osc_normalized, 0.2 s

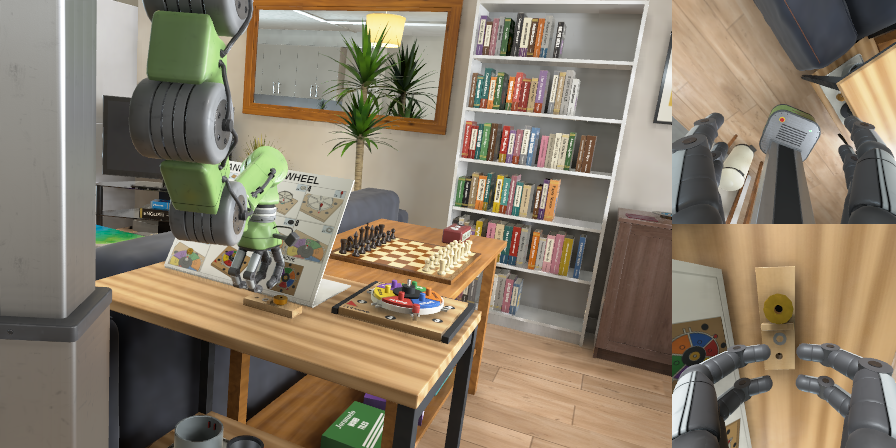R 452 -281 37, 0 -1 -100, -85 53 0, 24, tips 18 -20 131, 18 20 131, -18 20 131, -18 -20 131. L 409 222 190, 0 1 -100, 37 -93 0, 126, tips 18 74 147, 18 -74 147, -18 -74 147, -18 74 147. Base. Camera -670 -316 422, 97 -10 -20, -9 -99 9

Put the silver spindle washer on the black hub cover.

[0.002, -0.006, -0.014, 0.000, 0.000, 0.000, 0.62, 0.000, 0.000, 0.000, 0.000, 0.000, 0.000, 0.000, 0.000, 0.000, 0.000, 0.000, 0.000, 0.000, 0.000, 0.000, 0.000, 0.000, 0.000, -1.00, 0.000, 0.000, 0.000, 0.000, 0.000, 0.000, 0.000, 0.000, 0.000, 0.000, 0.000, 0.000, 0.000, 0.000, 0.000]
